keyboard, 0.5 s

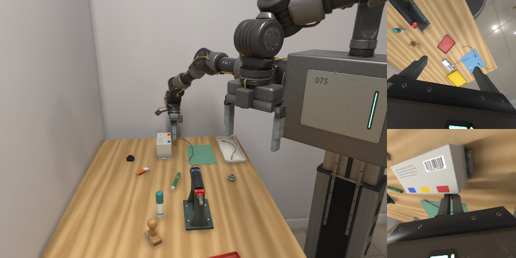R -99 581 1396, 3 92 -39, -8 39 92, 7. L 126 248 598, 0 100 0, 71 0 -71, 110. Base. Camera 635, 0 36 93, 100 0 0

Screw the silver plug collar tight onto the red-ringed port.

R> s2 i16 j1 z12
